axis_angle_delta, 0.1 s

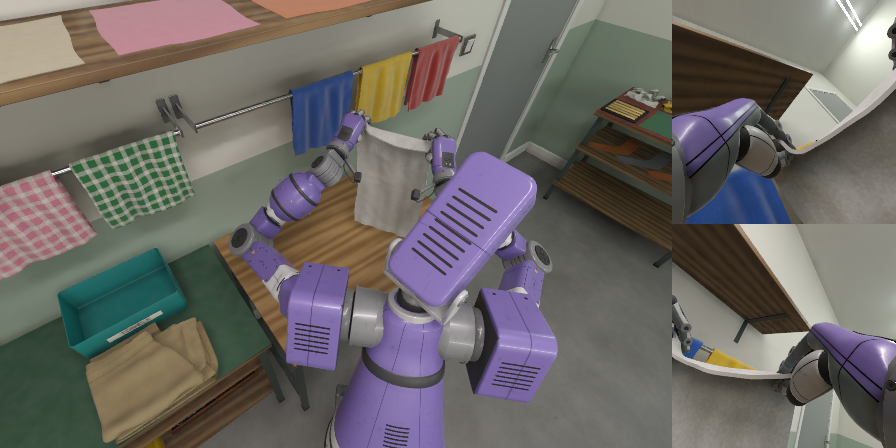R 569 -28 505, 89 28 -35, 39 -9 92, 0, tips 16 43 122, 20 56 126, 4 58 126, -13 50 122. L 623 156 506, 89 -24 -38, -34 18 -92, 0, tips 17 -49 121, 25 -58 126, 4 -54 124, -13 -50 122. Base. Camera -255 117 1052, 65 9 -75, 15 -99 2

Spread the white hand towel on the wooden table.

right position: 0.8 -0.8 -0.7; rotation: 0.16 0.89 -0.43 5.9; thumb: 0.4 3.0 -1.7; index: 0.0 -2.4 -1.2; middle: 0.1 -1.3 -0.6; ring: 0.0 0.0 0.0
left position: 2.2 -1.4 -0.8; rotation: 0.29 0.77 -0.57 7.1; thumb: 0.3 -2.6 -1.5; index: -0.5 2.3 -1.2; middle: 0.0 0.9 -0.5; ring: 0.0 0.0 0.0
base: 0.0 0.0 0.0
